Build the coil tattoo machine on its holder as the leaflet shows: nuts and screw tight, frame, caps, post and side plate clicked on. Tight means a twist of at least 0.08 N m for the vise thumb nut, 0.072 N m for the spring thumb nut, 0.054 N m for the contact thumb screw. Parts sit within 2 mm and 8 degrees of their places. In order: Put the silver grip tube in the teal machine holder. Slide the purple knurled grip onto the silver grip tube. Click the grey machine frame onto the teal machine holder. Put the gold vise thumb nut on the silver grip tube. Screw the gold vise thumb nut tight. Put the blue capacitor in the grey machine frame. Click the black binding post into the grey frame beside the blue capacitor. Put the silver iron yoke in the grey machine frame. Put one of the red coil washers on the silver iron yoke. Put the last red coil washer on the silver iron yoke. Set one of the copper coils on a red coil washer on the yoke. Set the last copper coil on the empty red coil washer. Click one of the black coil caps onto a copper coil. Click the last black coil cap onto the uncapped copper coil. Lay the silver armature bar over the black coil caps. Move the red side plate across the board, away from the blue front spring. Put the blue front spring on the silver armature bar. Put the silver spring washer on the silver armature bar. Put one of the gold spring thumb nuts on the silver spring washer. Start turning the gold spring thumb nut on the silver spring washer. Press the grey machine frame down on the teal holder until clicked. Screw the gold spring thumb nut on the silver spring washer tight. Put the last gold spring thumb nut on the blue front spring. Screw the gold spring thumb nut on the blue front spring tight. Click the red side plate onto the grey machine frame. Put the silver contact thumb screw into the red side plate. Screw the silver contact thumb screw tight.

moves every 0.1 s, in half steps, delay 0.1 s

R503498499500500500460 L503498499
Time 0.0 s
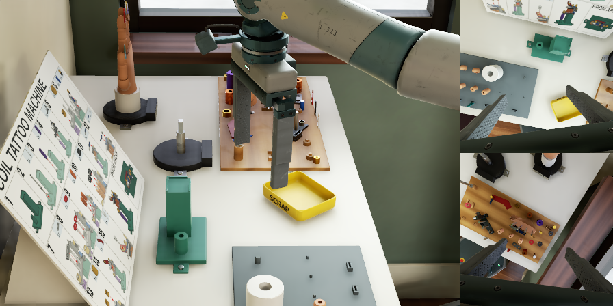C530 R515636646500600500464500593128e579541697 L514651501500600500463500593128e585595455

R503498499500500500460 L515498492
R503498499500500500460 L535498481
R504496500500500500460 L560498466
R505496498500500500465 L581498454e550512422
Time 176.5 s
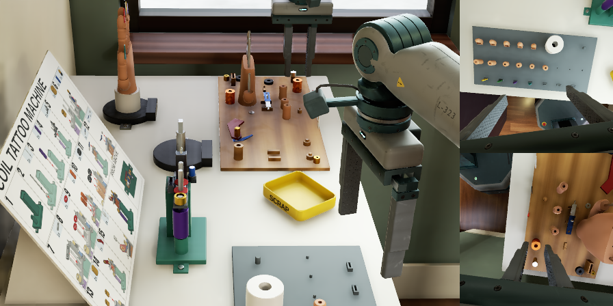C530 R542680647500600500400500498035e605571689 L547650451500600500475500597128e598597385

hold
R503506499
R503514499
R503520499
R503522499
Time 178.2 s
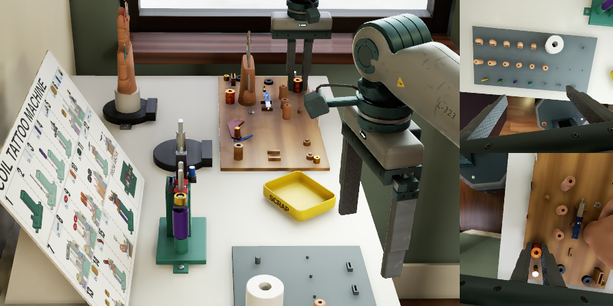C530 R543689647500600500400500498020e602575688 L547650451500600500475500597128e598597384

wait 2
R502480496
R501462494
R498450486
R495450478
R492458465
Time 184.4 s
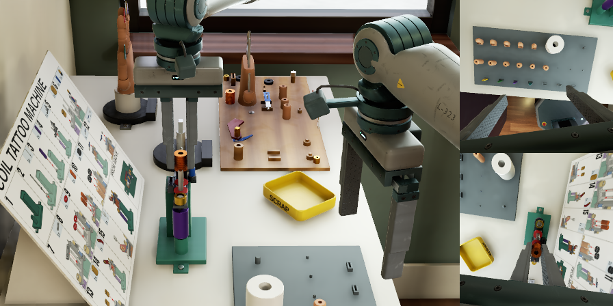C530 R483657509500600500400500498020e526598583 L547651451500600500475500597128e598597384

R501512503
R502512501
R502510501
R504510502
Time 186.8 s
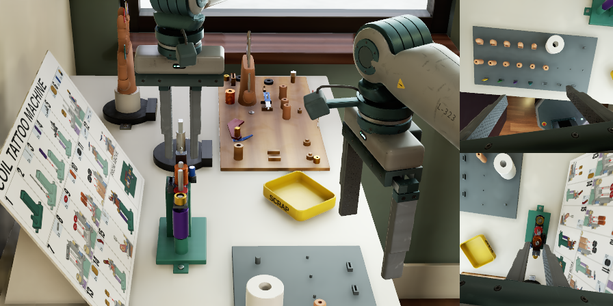C530 R484652512500600500400500499028e526597585 L547651451500600500475500597128e598597384

R511484561500522500500
R513496572501532498500
R516504594501538498500
R520508613501540498500e519514600
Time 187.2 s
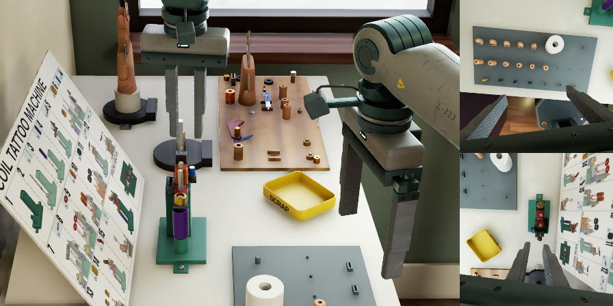C530 R485649523500600500401500513028e526596595 L547651451500600500475500597128e598597384

R521510625500540500500e527514612
R522508627500540500500e531508612
R522510627500542500500
R521510625501542498500
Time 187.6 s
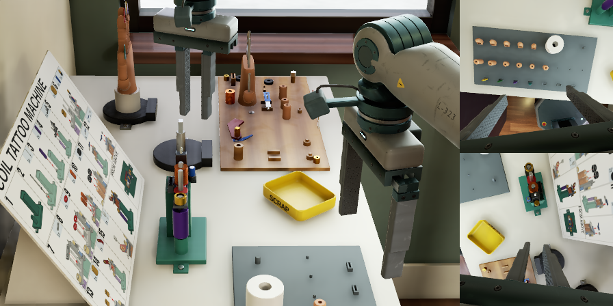C530 R489651545499600500407499537028e531599615 L547650451500600500475500597128e598597384

R521516625501542498500
R522518623501544498507
R524522624501544498500
R524526622500542500500
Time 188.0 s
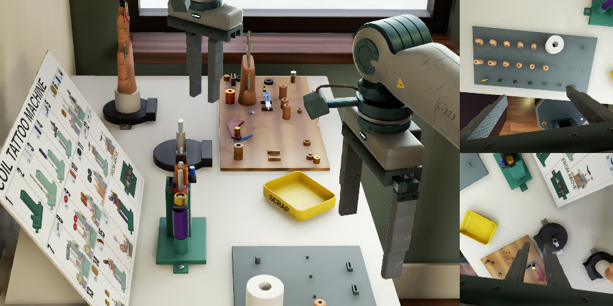C530 R492654567500600500420500560035e539600634 L547651451500600500475500597128e598597384

R523530621500540500500
R524534619500538500500
R522538618501538498500
R523542617501538498500
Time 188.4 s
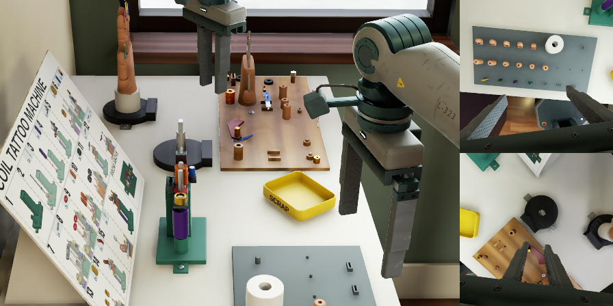C530 R496660589500600500438500578035e551601651 L547650451500600500475500597128e598597384

R525546616500538500500
R524548613500538500500e563486563
R525550611500540500500
R523550610502540501500
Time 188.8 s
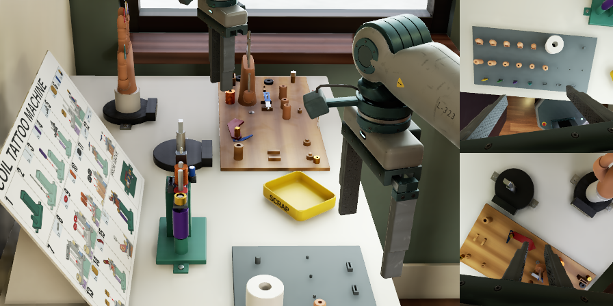C530 R500669609500600500458500591035e563600664 L547650451500600500475500597128e598597384

R525550607502538501500
R521542596502534501500
R518532575500526500500
R512520550500518500500
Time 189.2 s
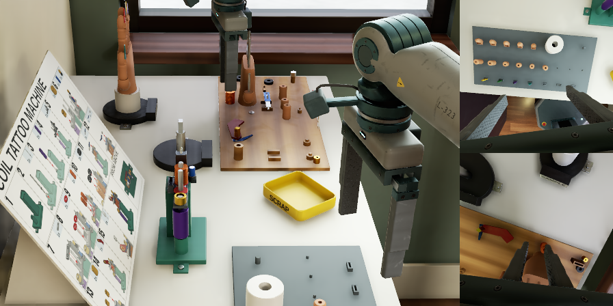C530 R503678628500600500480500598035e573597672 L547650451500600500475500597128e598597384

R507510523
hold
hold
hold
hold
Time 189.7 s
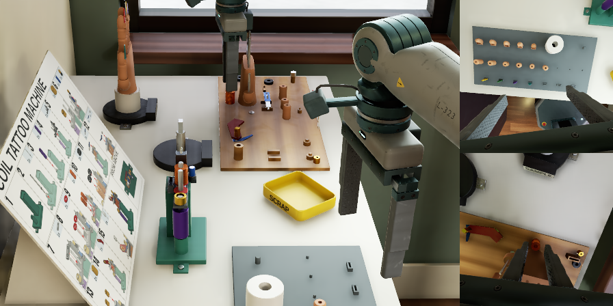C530 R504680632500600500485500599035e576596674 L547651451500600500475500597128e598597384

hold
R504496497
R503496495
hold
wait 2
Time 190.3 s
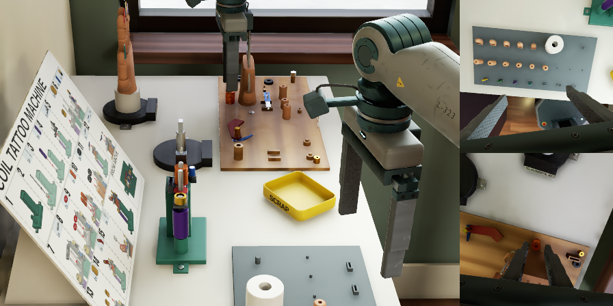C530 R504680632500600500485500599035e576596674 L547650451500600500475500597128e598597384

R503500499500506500500
R503504499500510500500
R503506499500514500500
R503508499500514500500
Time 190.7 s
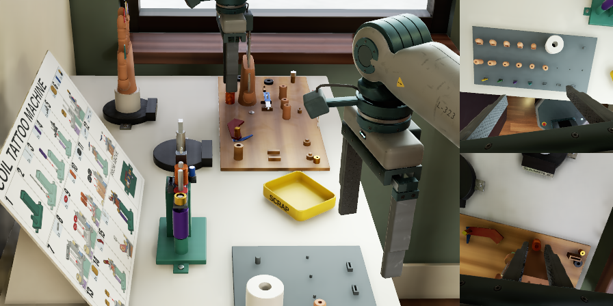C530 R504681632501600500489500599035e576596674 L547650451500600500475500597128e598597384

R503508499501512503500
R503510499501510503500
R503512499
R503512499500504500500
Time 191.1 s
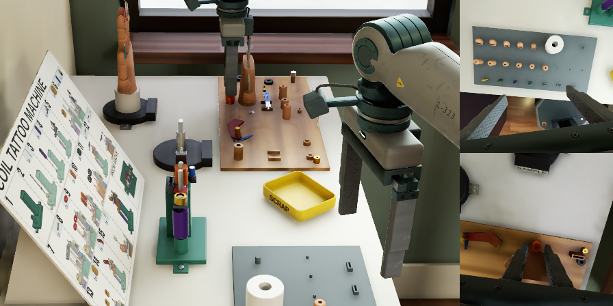C530 R504683632500600500496500600035e576597674 L547650451500600500475500597128e598597384

R503514499
R503512499
R503508499
hold
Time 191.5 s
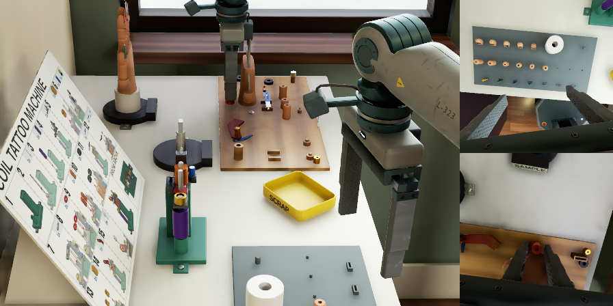C530 R504686632500600500497500600035e576598674 L547650451500600500475500597128e598597384

hold
R501498498500500500465
hold
hold
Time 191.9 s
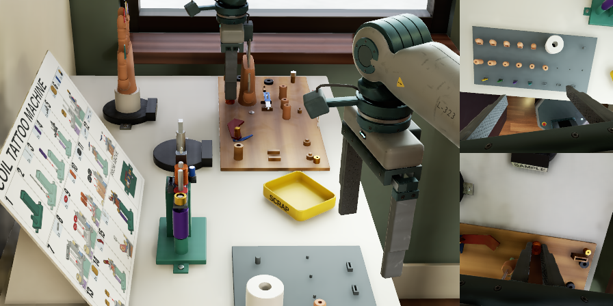C530 R504686632500600500497500600019e576599674 L547650451500600500475500597128e598597384

hold
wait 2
R502486492
R500474480500496500500
R498466457500484500500
